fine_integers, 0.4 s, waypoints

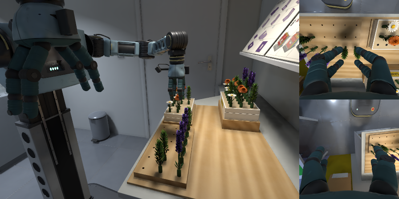R 439 -251 346, 0 0 -100, 0 100 0, 112, tips 19 -66 131, 19 66 131, -19 66 131, -19 -66 131. L 516 201 213, 0 1 -100, -9 100 1, 27, tips 18 22 131, 19 -22 131, -19 -22 131, -19 21 131. Base. Camera 685 -422 413, -41 85 -32, 91 42 -6
43855,-25112,34639,-6,-31403,28,11170,1858,-6588,13114,1857,6572,13121,-1857,6571,13121,-1857,-6573,13120,51574,20088,21272,-1419,31371,130,2737,1821,2163,13067,1857,-2194,13099,-1857,-2159,13073,-1857,2144,13085,0,0,0

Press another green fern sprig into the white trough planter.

43865,-25175,34615,-6,-31401,6,11170,1858,-6583,13116,1857,6567,13123,-1857,6567,13123,-1857,-6567,13123,51996,2249,17009,-1411,31354,17,2696,1817,2161,13067,1857,-2203,13093,-1857,-2169,13068,-1857,2166,13093,-4,-8,1
